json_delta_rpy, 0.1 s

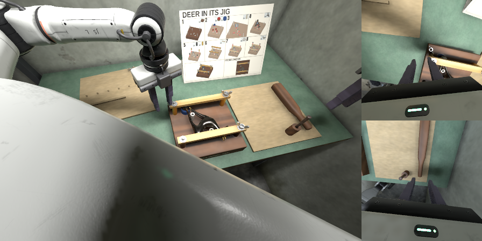R 630 -298 163, 0 0 -100, 61 -79 0, 44. L 378 232 128, 0 0 -100, 87 -49 0, 40. Base. Head 28 59. Camera 130 31 536, 46 24 -86, 46 -89 0

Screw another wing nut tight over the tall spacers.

{"left": {"position": {"x": 8.6, "y": -2.3, "z": -0.2}, "rotation": {"roll": -0.1, "pitch": 0.2, "yaw": 4.4}}}
